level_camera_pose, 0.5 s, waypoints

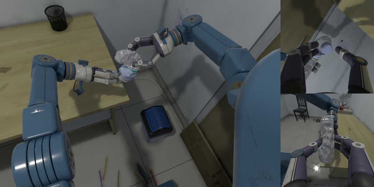R 20 505 462, -87 32 -37, -43 -14 89, 29, tips 0 -22 145, 12 24 146, -12 24 146. L -58 584 445, 84 44 31, -51 48 71, 44, tips 0 30 145, 12 -30 146, -12 -31 146. Camera 1500, 7 85 53, 100 -9 0
R505626365413532463457486589029t500500500i500500500m500500500 L485646361584544531449548571044t500500500i500500500m500500500

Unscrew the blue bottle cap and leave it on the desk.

R505626366413532463457486589014t500510497i500493498m500492498 L486646362584544531449548571029t500497501i500508500m500503500
